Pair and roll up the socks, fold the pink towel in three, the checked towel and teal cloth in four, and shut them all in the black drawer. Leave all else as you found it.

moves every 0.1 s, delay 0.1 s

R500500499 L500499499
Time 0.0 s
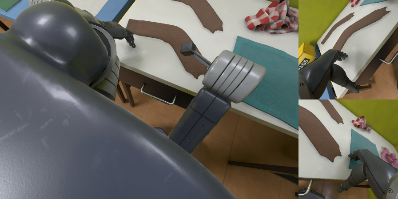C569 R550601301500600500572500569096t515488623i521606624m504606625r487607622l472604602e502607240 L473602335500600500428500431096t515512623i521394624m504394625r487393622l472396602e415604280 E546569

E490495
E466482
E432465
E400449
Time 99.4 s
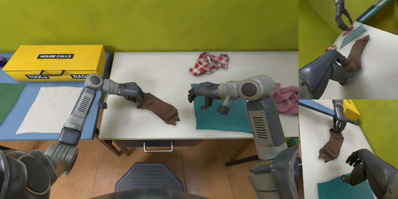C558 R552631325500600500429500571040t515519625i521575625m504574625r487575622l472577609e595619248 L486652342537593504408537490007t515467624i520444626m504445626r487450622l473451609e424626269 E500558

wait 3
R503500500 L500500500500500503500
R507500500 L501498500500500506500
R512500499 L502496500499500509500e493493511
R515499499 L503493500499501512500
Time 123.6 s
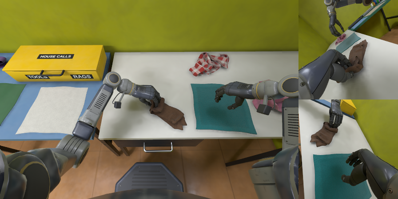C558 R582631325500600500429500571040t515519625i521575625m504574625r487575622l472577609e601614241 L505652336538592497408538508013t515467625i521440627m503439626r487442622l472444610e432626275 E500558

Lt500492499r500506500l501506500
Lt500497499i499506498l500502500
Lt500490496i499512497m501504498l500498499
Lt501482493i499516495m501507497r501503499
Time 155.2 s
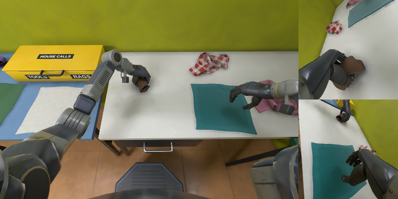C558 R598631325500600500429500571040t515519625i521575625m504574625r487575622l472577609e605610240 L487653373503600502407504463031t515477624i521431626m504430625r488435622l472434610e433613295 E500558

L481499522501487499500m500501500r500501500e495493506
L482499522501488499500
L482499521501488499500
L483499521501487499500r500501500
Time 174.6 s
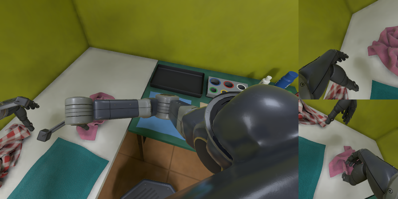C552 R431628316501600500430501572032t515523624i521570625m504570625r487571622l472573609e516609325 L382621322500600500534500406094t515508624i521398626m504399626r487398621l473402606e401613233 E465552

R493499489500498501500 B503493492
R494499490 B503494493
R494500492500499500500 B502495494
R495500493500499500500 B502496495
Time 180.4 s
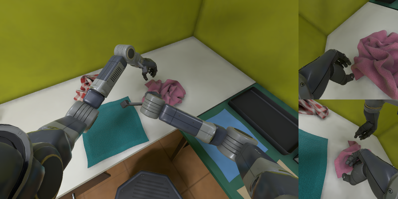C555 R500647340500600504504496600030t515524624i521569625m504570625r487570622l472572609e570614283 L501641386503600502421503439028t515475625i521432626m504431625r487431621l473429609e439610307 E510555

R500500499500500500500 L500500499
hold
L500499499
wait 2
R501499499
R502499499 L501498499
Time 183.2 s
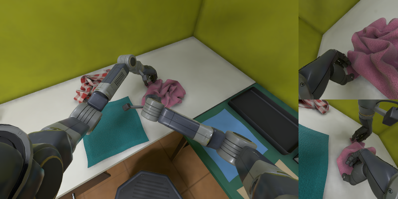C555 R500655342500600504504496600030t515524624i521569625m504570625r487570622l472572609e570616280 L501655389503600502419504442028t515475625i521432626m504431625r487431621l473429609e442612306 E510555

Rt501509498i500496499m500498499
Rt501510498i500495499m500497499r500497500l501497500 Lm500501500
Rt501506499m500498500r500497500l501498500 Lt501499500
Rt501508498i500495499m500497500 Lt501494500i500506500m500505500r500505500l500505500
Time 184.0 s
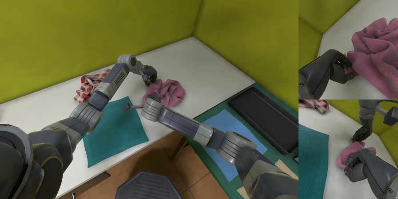C555 R500655342500600504504496600002t517545619i521561624m504562623r487563622l473565609e570616280 L501655389503600502419504442018t515471625i521437626m504437625r487436621l473434609e442612306 E510555

Rt503523487i499481493m500492497r500496500l500496500 Lt500495500i500507500m500505500r500505500l500505500
Ri500480493m500491497r500496500 Lt500495500i500507500m500505500r500505500l500506500
Rt504524486m501490497l500497500 Lt500494500i500507499m500505500r500505500l500506500
Rt504525486i500479492r500497500 Lt500494500i500508499m500505500r500505500l500506500
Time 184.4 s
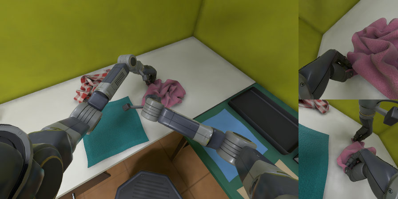C555 R500655342500600504504496600000t517545620i521560625m504560624r487558622l472560609e570616280 L502654389503600502419504442006t515465625i521445627m504444625r487443622l472441609e442612306 E510555

Rt503526485m501490496l500498500 Lt500493499i500508498m500505500r500505500l500506500
Rt503527485i498479491m500489496r500497500l500498500 Lt500497499i499503499m500506500r500505500l500506500
Ri499478491l500498500 Lm500506500r500505500l500505500
Lt500490497i499507498m500502498r500505500
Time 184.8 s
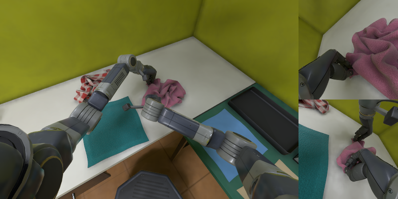C555 R500655342500600504504496600000t515545620i517560625m504559625r487555622l472557609e570616280 L502654389503600502419504442002t515464626i521447626m504448626r487449622l472449610e442612307 E510555

Rt504528484m501488495l500498500 Lt502474490i499515494m501505496r500503500
Rt502528484i496478490r500498500 Lt505460481i498523490m501509494
Lt506456475i497526487m501511493
Rt500529483
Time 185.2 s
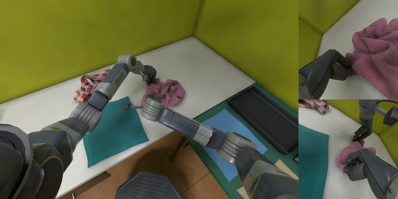C555 R500655342500600504504496600000t522545621i529558625m505559625r487554622l472555609e570616280 L502654389503600502419504442000t515462625i522448626m503449625r487453622l472451610e442612307 E510555

Ri490481492m500488495l500499500 Lt506457475i497526487m502511494
hold
Rt499530483i491479491r500499500
Ri493477490m501488495r500499500l500499500 Lm503511494
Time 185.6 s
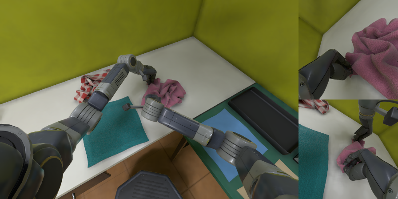C555 R500655342500600504504496600000t520545621i526559626m504557625r487552622l472554609e570616280 L502654389503600502419504442000t515461625i522448626m502450625r487453622l472451610e442612307 E510555

Lt506457475
Rt502530482i497476489r500499500
Ri496476489m501488494l501499500
hold
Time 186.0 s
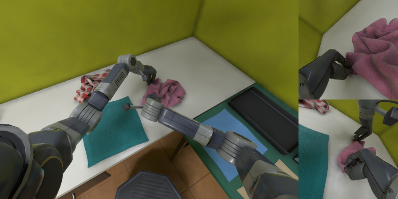C555 R500655342500600504504496600000t520545621i525559626m504557625r487551622l472553609e570616280 L501654389503600502419504442000t516460625i523448626m507449625r487453622l472451610e442612307 E510555

hold
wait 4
R501497498 L499498499
R501492498500499500500e503496504 L498492499500500500500
R502484498i494476489e505495505 L497484500
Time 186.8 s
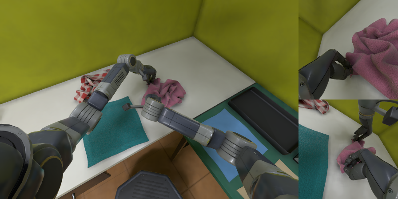C555 R500654341500600504504496600000t520546621i525559626m504556625r487551622l473553609e570616280 L501654389503600502419503442000t516460625i523447626m507449625r487453622l472451610e442612306 E510555

R504477497501499500500e505494505 L496477500e493494505
R505475496501498500500 L496475499501500499500
R505476496501498500500t501530482 L496476499
R506478497501497500500 L495477498501500499500
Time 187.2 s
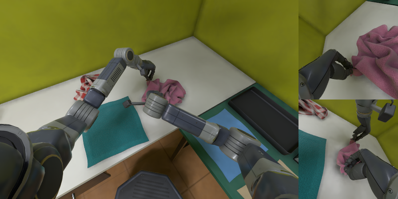C555 R502643340500600505501495600000t519546621i523559626m504556625r487551622l473553609e573613282 L499643389504600503419505442000t516460625i523447626m507449625r487453622l472451610e439609308 E510555

R508479497501496500500i496475489 L495478497501499499500
R510479496502495500500r500499500 L495479495501499498500
R512480495503495500500m501488495 L494479493501499498500
R514481495503495501500t502530482e517496496 L493480492502498498500
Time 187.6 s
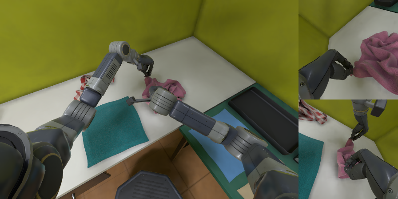C555 R505635339500600508496492600000t519546621i522559626m504556625r487550622l473553609e576612282 L497635388506600505420508441000t516460625i523447626m507449625r487453622l472451610e437609307 E510555

R516481495503494501500i498474488l500499500 L493481491502498498500
R517481496502494500500t502531481m500488494 L493482491501499498500
R517482497502494500500 L493482490501499498500
R518482498503495500500 L492481490502498498500
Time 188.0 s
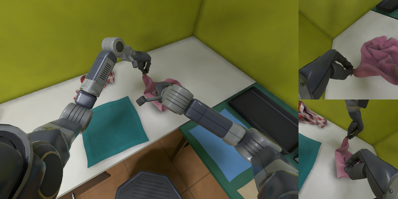C555 R512627338498599511487488599000t519546621i521559626m504555625r487550622l473552609e583611280 L494627384509599507421512439000t516460625i523447626m507449625r487453622l472451610e434611306 E510555

R518481499503495500500 L492481489502498498500
R517481500502494500500 L492482489501499498500
R515482501502494501500 L493482489501499498500
R514482502503495501500e515492495 L494481490502498497500e493500497
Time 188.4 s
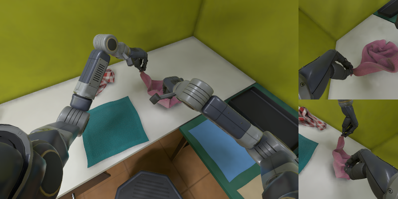C555 R520619338497599515479485596000t518546621i521559626m504555625r487550622l473552609e590609276 L491619380512599510423516438000t516460625i523447626m507449625r487453622l472451610e432612303 E510555

R513481503504496501500 L495481489502498497500
R512480504504496501500 L495481488503499497500
R512481505505496502500 L495481488503499496500
R512481505505496502500 L495481487503498496500
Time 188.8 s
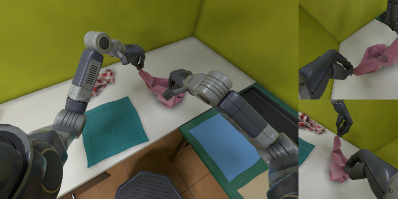C555 R526610341493597522472477593000t518546621i520560626m504555625r487550622l473552609e597606273 L488610375517597515426523437000t516460625i523447626m507449625r487453622l472451610e429614301 E510555

R512481504505497502500 L496481486504498496500
R512481505505497502500 L497481485504498496500
R512481505505496502500i499473488 L497481484503498496500
R513481505505496502500e511493494 L498481483503498497500
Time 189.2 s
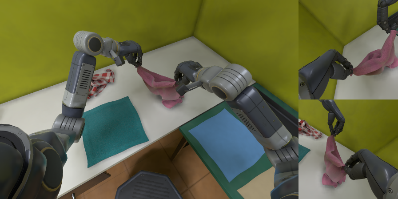C555 R531601343489595528468470590000t519547621i521560626m504555625r487550622l473552609e600604271 L487601369523595521430531436000t516460625i523447626m507449625r487453622l472451610e428616298 E510555

R513481505505497502500 L499481483503498497500
R513481505505497502500r500499500 L499481483503498496500
R512481505505497502500 L499481483503499496500
R511483504505497501500 L499483483503499496500
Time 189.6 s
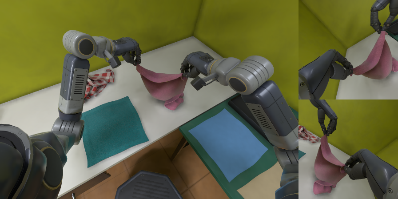C555 R536593346485593535465462586000t519547621i521560627m504554625r487549622l473552609e604602268 L486593362527593526433538436000t516460625i523447626m507448625r487453622l472451610e427617296 E510555

R509485504504497501500 L499485485503499497500
R507489503503498501500 L500489489502499498500
R504493501502499501500 L500493493501499499500
R502496500 L500497496
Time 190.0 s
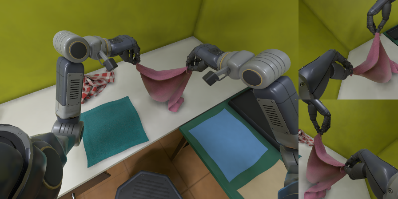C555 R539588348483591538462458583000t519547621i521560627m504554625r487549622l473552609e606601267 L486588358530591529436542436000t516460625i523447626m507448625r487453622l472451610e427617295 E510555

hold
L500499499
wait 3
R499500499
L499500499
hold
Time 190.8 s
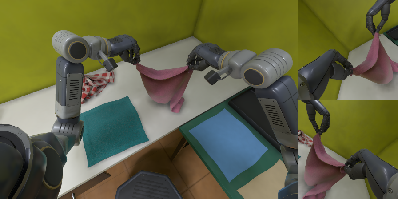C555 R540588348482591538462458582000t519547621i521560627m504554625r487549622l473552609e606601267 L486588358529591529436542436000t516460625i523447626m507448625r487453622l472451610e427617295 E510555

hold
hold
R500494499501500500500 L500494499501500499500
R500488499502499500500 L500488499502500498500
R501481499503499501500 L500481500503500498500
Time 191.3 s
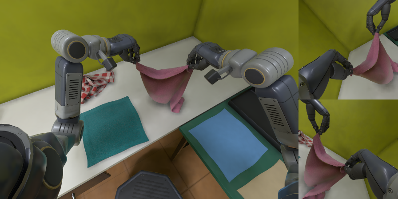C555 R540586348482590540462456582000t519547621i521560627m504555625r487549622l473552609e606600268 L486586358531590531436543436000t516460625i523447626m507448625r487453622l472451610e427617296 E510555

R501476500503500502500e504488506 L500475501503500497500
R501473501504500502500e505485507 L500473501503500497500
R501473501504500502500 L500473501503500497500
R502473501504500502500 L500473501503500497500e495485514
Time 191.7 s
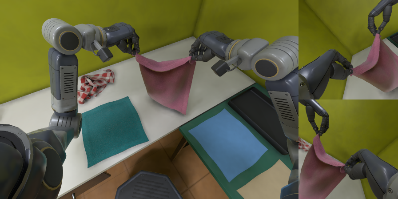C555 R540576349480588544463452579000t519547621i521560627m504555625r487549622l473552609e608596270 L486576359534588534438548438000t516460625i523447626m507448625r487453622l472451610e426613300 E510555

R502472501504500502500 L499472501503500496500
R502472501504500502500 L499473501503500496500
R501473500504500502500 L500473501503500497500
R501473500505500502500 L500473501504500497500
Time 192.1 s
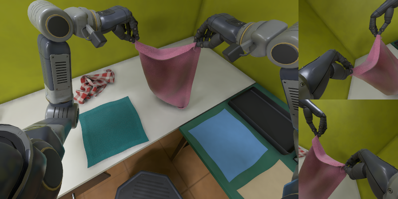C555 R541563350477584549465446576000t519547621i521560627m504555625r487549622l473552609e609589274 L487563360539584538441554441000t516460625i523447626m507448625r487453622l472451610e425604308 E510555

R502473501505500502500 L500473501504500497500
R502473501504500502500 L500473501503500497500
R501473501504500502500e502484506 L500472501503500497500
R501473501504500502500 L500473501503500496500
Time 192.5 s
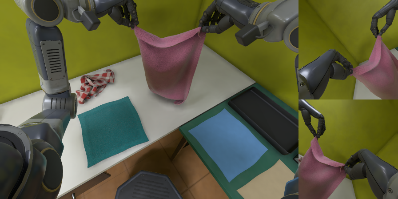C555 R541551351475580554466440573000t519547621i521560627m504555625r487549622l473552609e609583277 L487551361542580542443560443000t516460625i523447626m507448625r487453622l472451610e425597313 E510555

R502473500504500502500 L500473501504500496500
R502473500504500502500 L500473501504500497500
R501473501505500502500 L499473501503500497500
R501473501505500502500 L499473501503500497500
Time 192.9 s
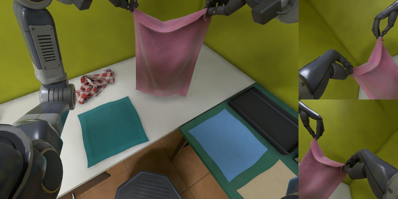C555 R542539352472576559468435569000t519547621i521560627m504555625r487549622l473552609e609577280 L487539362546576546446565447000t516460625i523447626m507448625r487453622l472451610e425590317 E510555

R501473500504500502500 L500473501503500497500
R501476500503500501500 L500475501503500497500
R502479500503500501500 L500479500503500497500
R501485500503500501500e501492501 L500485500
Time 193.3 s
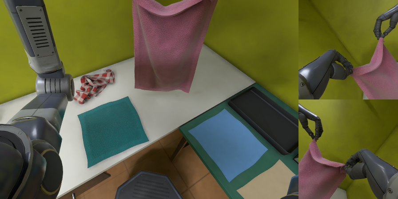C555 R543529353471572563470431565000t519547621i521560627m504555625r487549622l473552609e609572282 L487529363549572549449569449000t516460625i523447626m507448625r487453622l472451610e426584320 E510555

R500490499502500501500 L500490499502499499500
R501495499 L500495499
hold
R500499499
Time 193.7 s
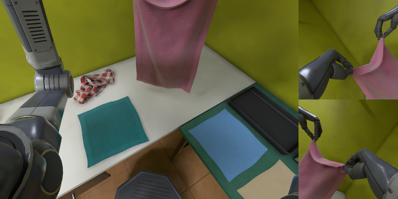C555 R543526353470571564470429564000t519547621i521560627m504555625r487549622l473552609e609570282 L487526364550571550450571450000t516460625i523447626m507448625r487453622l472451610e426582321 E510555

hold
hold
E495494
E481476
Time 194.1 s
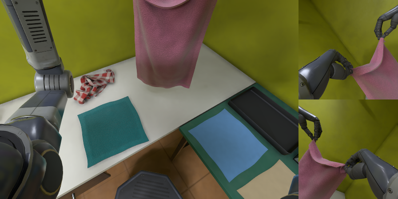C555 R543526353470571564470429564000t519547621i521560627m504555625r487549622l473552609e609570282 L487526364550571550450571450000t516460625i523447626m507448625r487453622l472451610e426582321 E510555

E465455
E459447
E468459
hold
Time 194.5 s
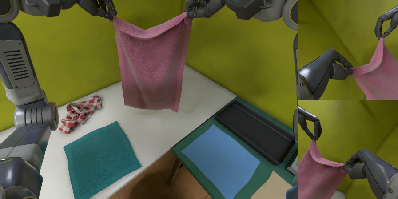C545 R526529356462571559462429560000t519547621i521560627m504555625r487549622l473552609e601573295 L470529359542571557457571444000t516460625i523447626m507448625r487453622l472451610e415585308 E502545

hold
hold
hold
hold
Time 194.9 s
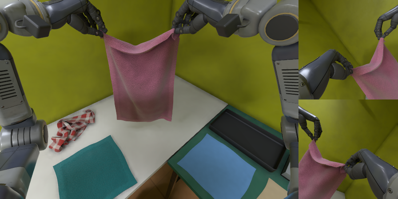C542 R521530357459571558459429558000t519547621i521560627m504555625r487549622l473552609e599574298 L464530357540571558459571442000t516460625i523447626m507448625r487453622l472451610e412586304 E500542

hold
hold
hold
hold
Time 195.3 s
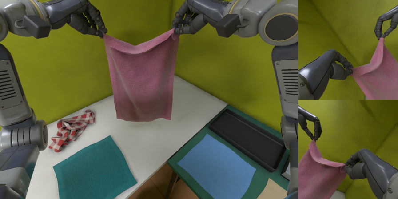C542 R521530357459571558459429558000t519547621i521560627m504555625r487549622l473552609e599574298 L464530357540571558459571442000t516460625i523447626m507448625r487453622l472451610e412586304 E500542

hold
hold
hold
hold
